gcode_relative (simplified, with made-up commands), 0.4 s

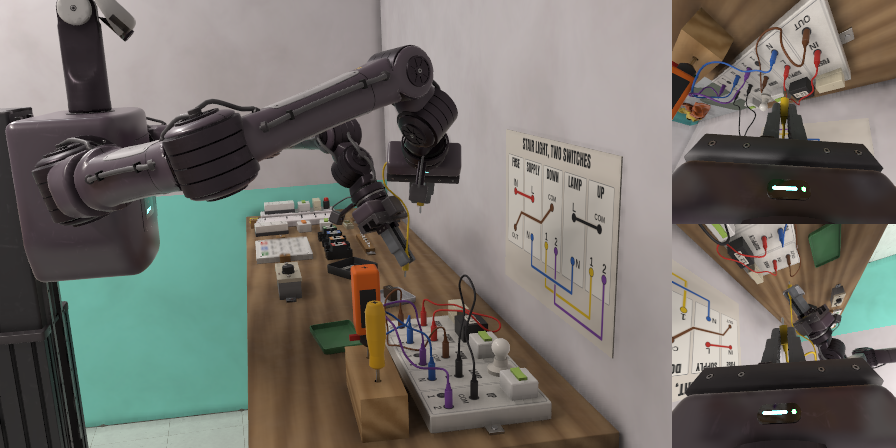R 602 -149 324, 12 73 -68, -97 23 7, 10. L 599 -25 179, 38 -47 -80, 67 74 -11, 10. Base. Camera 337 -1224 546, 11 97 -23, 99 -12 -5

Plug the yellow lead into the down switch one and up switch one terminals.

T1 G91 G1 X1.4 Y-81.2 Z-74.1 A1.1 B1.5 C7.5 S0.3
T2 G91 G1 X-4.7 Y-52.2 Z-2.7 A2.0 B1.0 C-1.4 S0.5
